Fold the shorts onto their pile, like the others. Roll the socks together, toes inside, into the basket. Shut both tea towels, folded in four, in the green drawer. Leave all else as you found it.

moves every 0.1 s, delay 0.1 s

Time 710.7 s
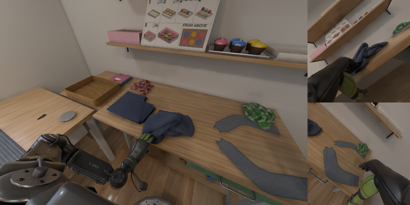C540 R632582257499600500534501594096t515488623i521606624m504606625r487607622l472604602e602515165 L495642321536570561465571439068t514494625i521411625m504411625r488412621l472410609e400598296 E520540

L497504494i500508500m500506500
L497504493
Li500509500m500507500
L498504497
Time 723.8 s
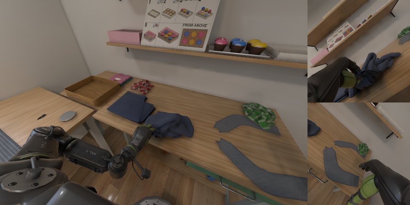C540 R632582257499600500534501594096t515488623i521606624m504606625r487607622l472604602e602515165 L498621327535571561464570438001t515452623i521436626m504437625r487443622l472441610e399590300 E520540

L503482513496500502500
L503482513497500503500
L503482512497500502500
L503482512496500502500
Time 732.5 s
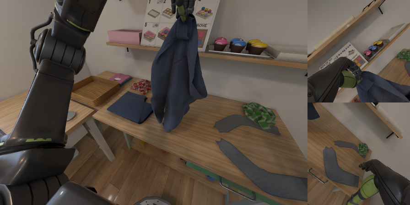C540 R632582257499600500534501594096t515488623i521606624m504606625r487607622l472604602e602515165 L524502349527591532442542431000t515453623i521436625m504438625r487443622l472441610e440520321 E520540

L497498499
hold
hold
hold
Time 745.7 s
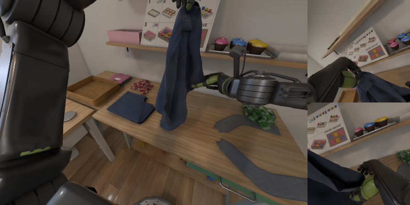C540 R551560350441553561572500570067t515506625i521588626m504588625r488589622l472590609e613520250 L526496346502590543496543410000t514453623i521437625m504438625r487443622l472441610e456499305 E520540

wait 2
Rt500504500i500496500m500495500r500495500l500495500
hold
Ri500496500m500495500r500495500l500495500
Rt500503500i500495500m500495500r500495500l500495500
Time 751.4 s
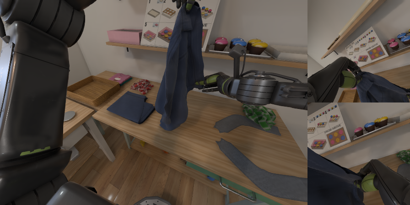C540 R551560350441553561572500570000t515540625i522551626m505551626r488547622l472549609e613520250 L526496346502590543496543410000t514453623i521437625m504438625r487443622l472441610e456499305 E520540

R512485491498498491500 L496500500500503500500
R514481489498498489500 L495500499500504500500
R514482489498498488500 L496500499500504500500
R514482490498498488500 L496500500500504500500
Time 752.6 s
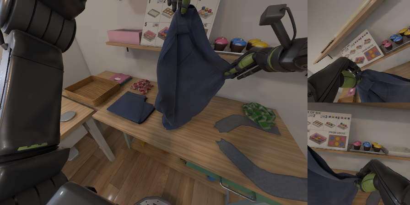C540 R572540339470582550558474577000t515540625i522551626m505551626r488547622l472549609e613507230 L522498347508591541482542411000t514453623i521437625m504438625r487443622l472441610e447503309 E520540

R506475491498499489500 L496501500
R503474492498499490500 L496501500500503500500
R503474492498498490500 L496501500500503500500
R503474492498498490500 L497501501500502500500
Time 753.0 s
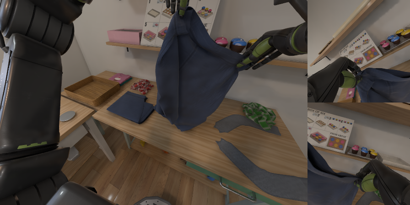C540 R575531336481586547553469579000t515540625i522551626m505551626r488547622l472549609e611503227 L522499348510591541478542412000t515453623i521437625m504438625r487443622l472441610e445504310 E520540

R503473492498498490500 L497500501500502500500
R504474491498498490500 L497501500500503500500
R504474491498499490500 L496501500500503500500
R503474492498499490500 L496501500500503500500
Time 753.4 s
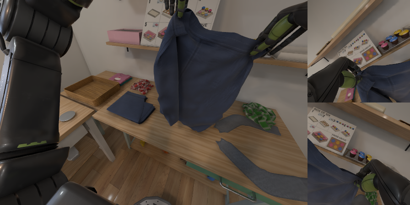C540 R577521332493590544545464582000t515540625i522551626m505551626r488547622l472549609e608499225 L521500348511591540474542413000t515453623i521437625m504438625r487443622l472441610e443506311 E520540

R503474492498498490500e495495499 L496501501500503500500
R503474491499498490500 L497501501
R504474491499499490500 L497501500500502500500
R504474491498499490500 L497501500500503500500
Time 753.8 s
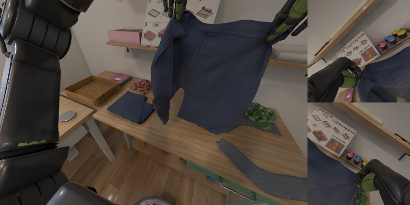C540 R579510329505591542537460584000t515540625i522551626m505551626r488547622l472549609e605497223 L520501349513591540471542414000t515453623i521437625m504438625r487443622l472441610e441507312 E520540

R503476492498498491500 L497500500500503500500
R501484495499499494500 L497500500
hold
hold
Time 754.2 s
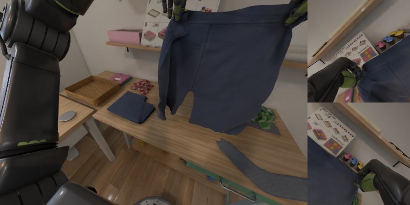C540 R581502327514591540531458585000t515540625i522551626m505551626r488547622l472549609e602494222 L519502350514591539469542415000t515453623i521437625m504438625r487443622l472441610e440509313 E520540

R501499498
hold
hold
hold
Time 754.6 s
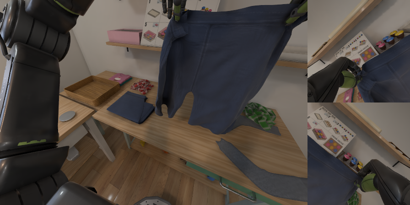C540 R581502327514591540532458585000t515540625i522551626m505551626r488547622l472549609e602494222 L519502350514591539469541415000t515453623i521437625m504438625r487443622l472441610e439509313 E520540

hold
hold
hold
hold
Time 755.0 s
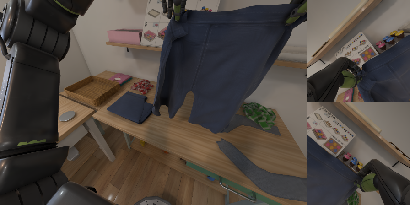C540 R581502327514591540532458585000t515540625i522551626m505551626r488547622l472549609e602494222 L519502350514591539469542415000t515453623i521437625m504438625r487443622l472441610e439509313 E520540

hold
hold
hold
hold
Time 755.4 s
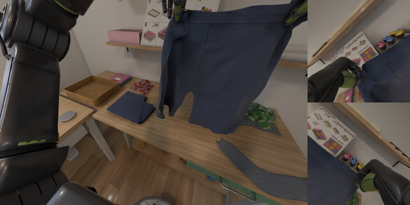C540 R581502327514591540532458585000t515540625i522551626m505551626r488547622l472549609e602494222 L519502350514591539469542415000t515453623i521437625m504438625r487443622l472441610e439509313 E520540

hold
hold
hold
hold
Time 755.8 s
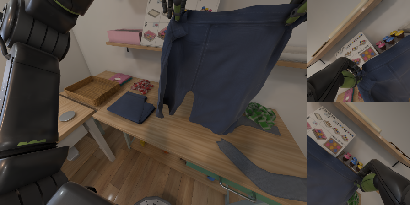C540 R581502327514591540532458585000t515540625i522551626m505551626r488547622l472549609e602494222 L519502350514591539469542415000t515453623i521437625m504438625r487443622l472441610e439509313 E520540

hold
hold
hold
hold
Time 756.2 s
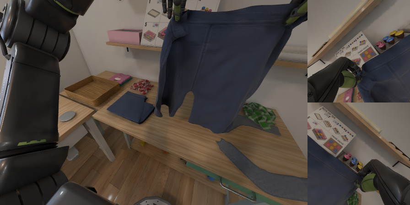C540 R581502327514591540532458585000t515540625i522551626m505551626r488547622l472549609e602494222 L519502350514591539469542415000t515453623i521437625m504438625r487443622l472441610e439509313 E520540

hold
hold
hold
hold
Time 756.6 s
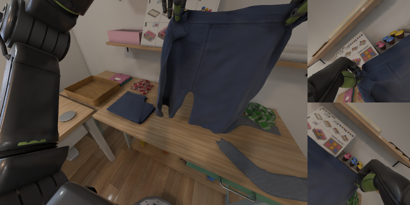C540 R581502327514591540532458585000t515540625i522551626m505551626r488547622l472549609e602494222 L519502350514591539469542415000t515453623i521437625m504438625r487443622l472441610e439509313 E520540

hold
hold
hold
hold
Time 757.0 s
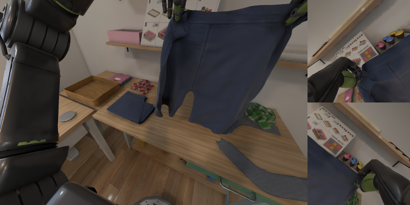C540 R581502327514591540532458585000t515540625i522551626m505551626r488547622l472549609e602494222 L519502350514591539469542415000t515453623i521437625m504438625r487443622l472441610e439509313 E520540

hold
hold
hold
hold
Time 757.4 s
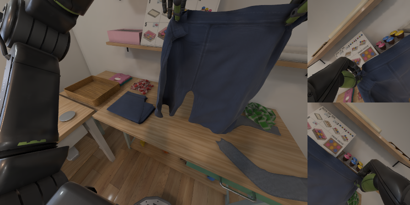C540 R581502327514591540532458585000t515540625i522551626m505551626r488547622l472549609e602494222 L519502350514591539469542415000t515453623i521437625m504438625r487443622l472441610e439509313 E520540

hold
hold
hold
hold
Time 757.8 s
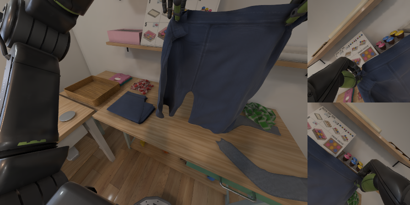C540 R581502327514591540532458585000t515540625i522551626m505551626r488547622l472549609e602494222 L519502350514591539469542415000t515453623i521437625m504438625r487443622l472441610e439509313 E520540

hold
hold
hold
hold
hold
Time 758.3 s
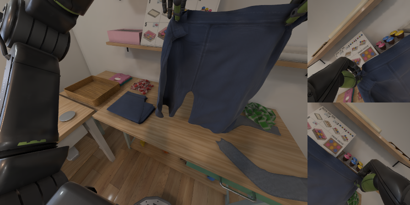C540 R581502327514591540532458585000t515540625i522551626m505551626r488547622l472549609e602494222 L519502350514591539469542415000t515453623i521437625m504438625r487443622l472441610e439509313 E520540

hold
hold
hold
hold
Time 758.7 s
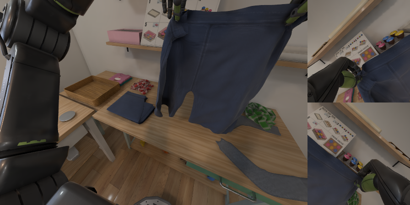C540 R581502327514591540532458585000t515540625i522551626m505551626r488547622l472549609e602494222 L519502350514591539469542415000t515453623i521437625m504438625r487443622l472441610e439509313 E520540

hold
L501507499498499495500
L503515499496497491500
L503518500495497490500
Rt505535482 L504518500495497489500
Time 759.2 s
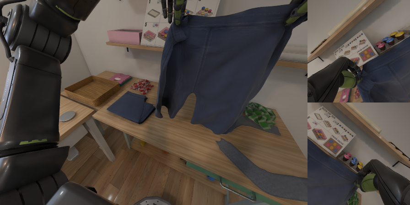C540 R581502327514591540532458585000t515540625i522551626m505551626r488547622l472549609e602494222 L520506350519591537473541413000t515453623i521437625m504438625r487443622l472441610e438511314 E520540

L504518499495497489500
L504518499495497489500e493511505
L504518499495497490500
L504518499495497490500
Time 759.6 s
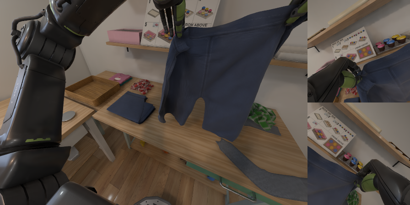C540 R581502327514591540532458585000t515540625i522551626m505551626r488547622l472549609e602494222 L523514350533589531484538409000t514452623i521437625m504438625r487443622l472441610e435517317 E520540

R499498499 L504518499495497489500
L504518500495497489500
L503518500495497489500
L504518499495497489500
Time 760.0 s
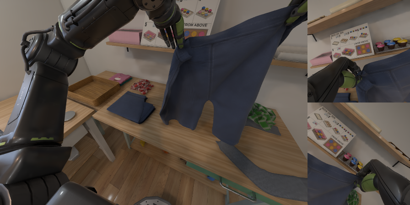C540 R581502327514591540532458585000t515540625i522551626m505551626r488547622l472549609e602494222 L526523350547585526495532405000t514452622i521437625m504438625r487443622l472441610e432525321 E520540

L507518497495497490500
L511517496495497490500
L513517496495497490500
L513517496495497489500
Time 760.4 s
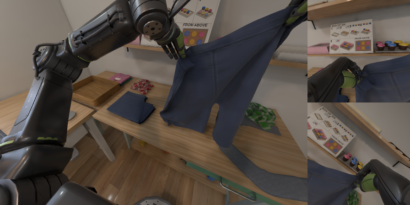C540 R581502327515591540532458585000t515540625i522551626m505551626r488547622l472549609e602494222 L529530349557579522503525403000t514452622i521437625m504438625r487443622l472441610e433529323 E520540

L512517496495497489500e504513505
L512517496495497489500e504511504
L512517496495497490500
L512517496494497490500
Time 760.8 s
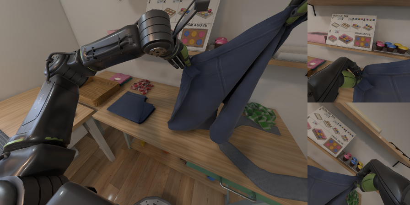C540 R581502327515591540532458585000t515540625i522551626m505551626r488547622l472549609e602494222 L536539348570569519512515402000t513452622i521437625m504437625r487443622l472441610e435536325 E520540

L513517496495497489500
L513517496495497489500
L512517496495497489500
L511516496495497490500
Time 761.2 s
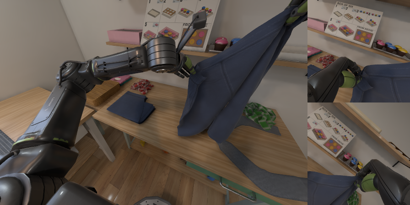C540 R581502327514591540532458585000t515540625i522551626m505551626r488547622l472549609e602494222 L542545346578560518517506402000t513452622i521437625m504437625r487443622l472441610e437542327 E520540

L507510497497498494500
hold
hold
hold
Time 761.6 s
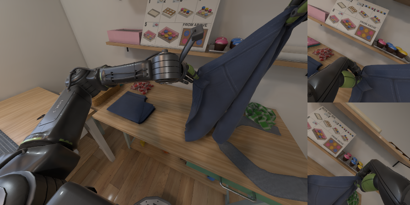C540 R581502327514591540532458585000t515540625i522551626m505551626r488547622l472549609e601494222 L545550346583553517521500402000t513452622i521437625m504437625r487443622l472441610e440547328 E520540

L498500499t506475486m501508497
Lt504490495i499507498m501499500r500491501l499492501
Lt502523503i500486501m500485501r500479502l498479502
Lt502542503i500472500m500472500r500468500l499472499
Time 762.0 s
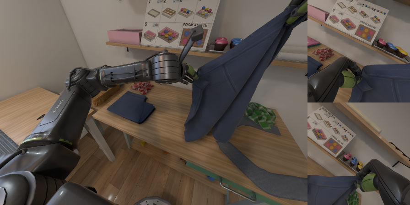C540 R581502327515591540532458585000t515540625i522551626m505551626r488547622l472549609e602494222 L545550346583553517521500402000t513452622i521437625m504436625r487440622l472438610e440547328 E520540

Lt502543502i500470499r501477499
Lt500530499i500483499m500485499l501486496
Lt499513499r500494499l501492497
hold
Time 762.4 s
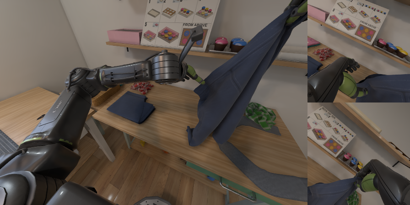C540 R581502327514591540532458585000t515540625i522551626m505551626r488547622l472549609e602494222 L545550346583553517521500402073t516495625i521407625m504409625r488410622l471410609e440547328 E520540

Li500501500
hold
hold
hold
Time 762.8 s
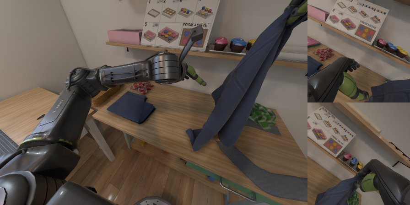C540 R581502327514591540532458585000t515540625i522551626m505551626r488547622l472549609e602494222 L545550346583553517521500402078t515500625i521407625m504407625r487407622l472405607e440547328 E520540

hold
hold
hold
L498499498
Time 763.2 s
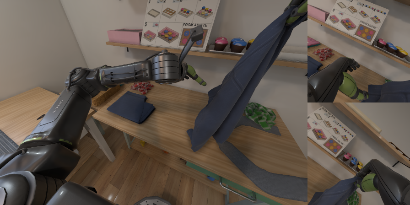C540 R581502327514591540532458585000t515540625i522551626m505551626r488547622l472549609e602494222 L545550346583553517521500402078t515500625i521407625m504407625r487406622l472405607e440547328 E520540

L497499498
L490500497
L482501495
L477502495e477502496
